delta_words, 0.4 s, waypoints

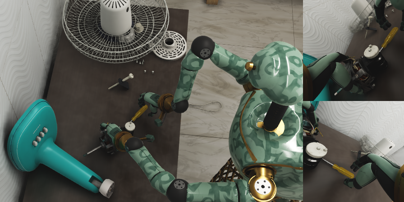R 27 1573 881, -21 98 1, -62 -14 77, 33, tips 13 17 104, 17 62 105, 4 62 105. L -87 1567 762, -14 98 11, 61 18 -77, 71, tips 3 0 103, 19 -84 106, 4 -81 105. Camera 1615, 3 86 50, 100 -3 0

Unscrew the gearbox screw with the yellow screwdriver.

R left 12 down 6 away 12 ccw 10 tipright 11 open 3t500498500i500501500m500501500 L right 1 down 6 tipaway 0 close 15t511452490i498531502m500517499
